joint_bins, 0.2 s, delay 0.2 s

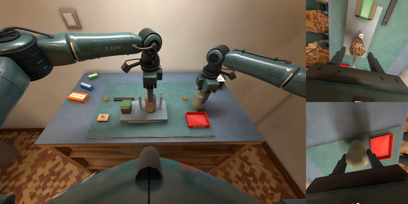R joints 83 45 -87 86 85 -88 -48, 522 -250 93, 0 0 -100, -100 1 0, 59. L joints 98 12 -97 81 -81 86 158, 483 0 156, 0 0 -100, 100 -1 0, 67. Torso joints 413. Base. Head -1 46. Camera 110 -2 492, 69 -2 -72, -2 -100 0

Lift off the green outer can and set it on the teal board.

128 128 128 128 128 128 128 122 128 128 128 128 128 128 128 155 128 128 128 128 128 128
